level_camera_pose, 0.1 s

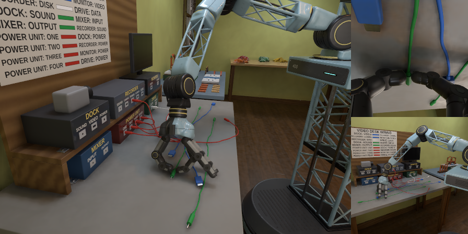R 7 416 598, -3 91 -40, 96 -8 -26, 7, tips 0 -18 156, 30 125 157, 0 13 160, -30 125 157. Camera 421, 1 35 94, 100 -2 0
R502604399497591460596492474007t500500500i500500500m500500500r500500500

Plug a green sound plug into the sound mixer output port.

R503605399498591460596491474007t500502502m500503500
